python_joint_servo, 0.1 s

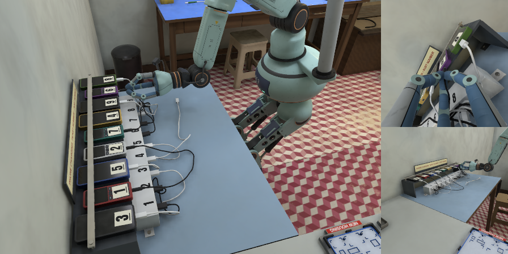R joints -23 42 107 -158 69 -12, 655 199 112, 100 4 -3, -3 0 -100, 0, tips 0 -7 146, 6 3 145, -9 3 146. Torso joints 203. Base. Camera 655 1061 672, -18 -73 -66, -97 25 0
arm.servo_j([-0.395, 0.740, 1.859, -2.765, 1.209, -0.201])
arm.gripper.move(0.000)
arm.move_thumb(0.000, -0.007, 0.146)
arm.move_index(0.006, 0.003, 0.145)
arm.move_middle(-0.009, 0.003, 0.146)
torso.move(0.203)
base.move(0.000, 0.000, 0.000)

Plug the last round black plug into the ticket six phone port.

arm.servo_j([-0.392, 0.745, 1.846, -2.768, 1.200, -0.203])
arm.move_thumb(0.000, 0.002, 0.140)
arm.move_index(-0.014, -0.005, 0.130)
arm.move_middle(0.004, -0.001, 0.139)
